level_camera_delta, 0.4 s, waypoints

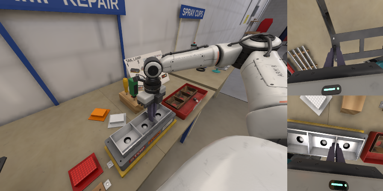R 42 383 317, 4 100 -4, 73 -1 68, 5. L -635 270 -131, 0 100 0, 85 0 53, 11. Base. Camera 475, 0 61 80, 100 0 0

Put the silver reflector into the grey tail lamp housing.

R501509500500500502495 L500500500500500499489 B500500500
